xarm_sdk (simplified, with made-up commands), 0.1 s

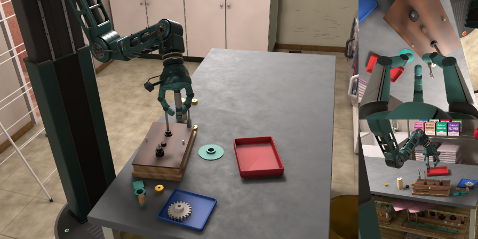R 491 34 158, 1 -1 -100, -77 64 -1, 24, tips 0 -22 152, 17 10 151, -17 10 151. Base. Camera 1213 -666 747, -61 59 -52, 73 68 -7
arm.set_servo_cartesian([490.5, 33.6, 157.9, -179.4, -0.1, -129.6])
arm.set_gripper_position(136)
arm.move_thumb(0.0, -21.9, 151.6)
arm.move_index(16.6, 9.6, 151.0)
arm.move_middle(-16.7, 9.6, 151.1)
base.move(0.0, 0.0, 0.0)

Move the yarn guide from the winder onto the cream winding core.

arm.set_servo_cartesian([471.7, 79.2, 172.1, -180.2, 0.1, -129.2])
arm.set_gripper_position(178)
arm.move_thumb(0.0, -23.6, 152.6)
arm.move_index(20.8, 11.9, 152.7)
arm.move_middle(-20.8, 11.8, 152.7)
base.move(0.2, 0.0, 0.0)
